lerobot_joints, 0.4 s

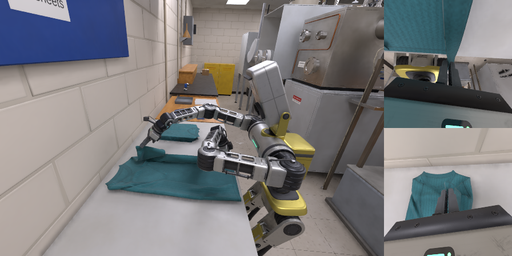R joints 101 19 -101 61 -102 52 -142, 700 -92 1001, 66 15 -74, 22 -98 0, 5. L joints 90 -9 -92 96 -63 79 -86, 185 -137 916, -48 -4 -88, -12 -99 11, 5. Torso joints 354. Base. Camera 383 753 1501, 4 -91 -41, -100 -6 4
{"right_j1.pos": 101.0, "right_j2.pos": 18.7, "right_j3.pos": -101.1, "right_j4.pos": 61.4, "right_j5.pos": -101.7, "right_j6.pos": 52.1, "right_j7.pos": -142.3, "right_grip.pos": 4, "left_j1.pos": 90.1, "left_j2.pos": -9.1, "left_j3.pos": -91.7, "left_j4.pos": 96.0, "left_j5.pos": -62.7, "left_j6.pos": 78.9, "left_j7.pos": -86.4, "left_grip.pos": 5, "t1.pos": 353.6, "forward.pos": 0.0, "left.pos": 0.0, "turn_left.pos": 0.0}

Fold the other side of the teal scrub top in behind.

{"right_j1.pos": 96.4, "right_j2.pos": 14.3, "right_j3.pos": -99.4, "right_j4.pos": 56.8, "right_j5.pos": -99.1, "right_j6.pos": 47.3, "right_j7.pos": -152.1, "right_grip.pos": 6, "left_j1.pos": 88.8, "left_j2.pos": -7.6, "left_j3.pos": -92.2, "left_j4.pos": 97.3, "left_j5.pos": -63.1, "left_j6.pos": 80.1, "left_j7.pos": -90.9, "left_grip.pos": 6, "t1.pos": 353.6, "forward.pos": -0.1, "left.pos": 0.0, "turn_left.pos": 0.0}
